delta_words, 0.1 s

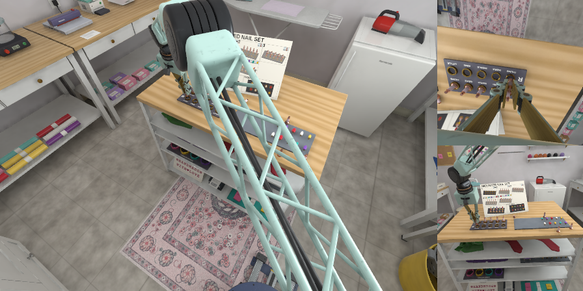R -176 703 906, 12 97 21, -86 0 51, 11. Camera 777, 0 80 60, 100 0 0

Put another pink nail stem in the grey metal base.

R right 1 down 7 near 1 tipaway 0 close 11
